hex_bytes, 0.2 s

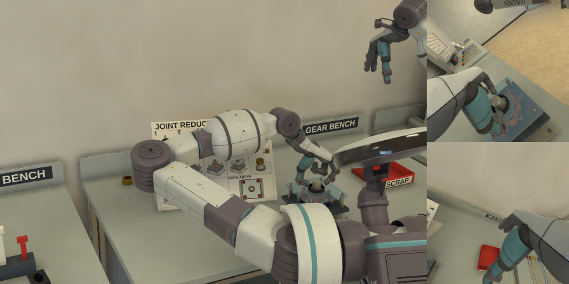R 550 501 1776, 0 100 0, -14 0 99, 119, tips 21 -13 152, 30 130 154, 6 130 155. L 351 837 1622, 2 100 -1, -97 2 -24, 30, tips 22 -24 137, 24 -93 138, 9 -55 79. Base. Camera 959, 1 39 92, 100 -2 0

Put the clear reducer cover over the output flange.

8008008008008008000008008008008008008008008008008097F76148057FF7A8BF68088067F37FF7FD7F4800807840800800800
